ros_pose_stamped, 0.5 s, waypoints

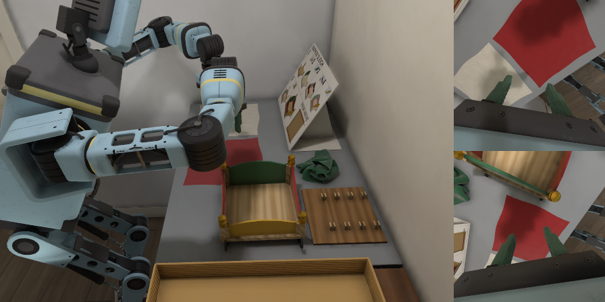R 503 -52 943, 0 0 -100, -92 -40 0, 56. L 494 147 947, -1 0 -100, -91 -40 0, 68. Base. Camera 351 -964 1527, 12 81 -58, 98 -20 -7
right_pose: {position: {x: 0.5029, y: -0.0525, z: 0.9433}, orientation: {x: 0.836, y: -0.549, z: 0.000, w: 0.002}}
right_gripper: {position: 0.0558}
left_pose: {position: {x: 0.4942, y: 0.1473, z: 0.9465}, orientation: {x: 0.838, y: -0.546, z: -0.003, w: 0.000}}
left_gripper: {position: 0.0680}
base: {forward: 0.0000, left: 0.0000, turn_left: 0.000}

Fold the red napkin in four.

right_pose: {position: {x: 0.4826, y: -0.0476, z: 0.8922}, orientation: {x: 0.720, y: -0.694, z: 0.000, w: 0.003}}
left_pose: {position: {x: 0.5094, y: 0.1531, z: 0.8928}, orientation: {x: 0.722, y: -0.692, z: 0.000, w: 0.002}}
left_gripper: {position: 0.0600}
